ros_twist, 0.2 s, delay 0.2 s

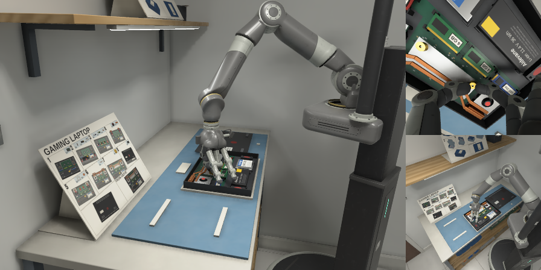R 386 419 45, -6 2 -100, -93 36 6, 7, tips 0 -17 159, 30 126 155, 0 13 161, -30 124 157. Base. Camera -390 1315 593, 64 -70 -32, -73 -68 2

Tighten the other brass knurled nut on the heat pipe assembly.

twist: {linear: {x: 0.003, y: 0.003, z: 0.000}, angular: {x: 0.00, y: 0.01, z: -2.19}}
gripper: {position: 0.000}
thumb: {thumb_x: 0.000, thumb_y: 0.000, thumb_z: 0.000}
index: {index_x: 0.000, index_y: 0.000, index_z: 0.000}
middle: {middle_x: 0.000, middle_y: 0.000, middle_z: 0.000}
ring: {ring_x: 0.000, ring_y: 0.000, ring_z: 0.000}
cmd_vel: {linear: {x: 0.000, y: 0.000}, angular: {z: 0.00}}
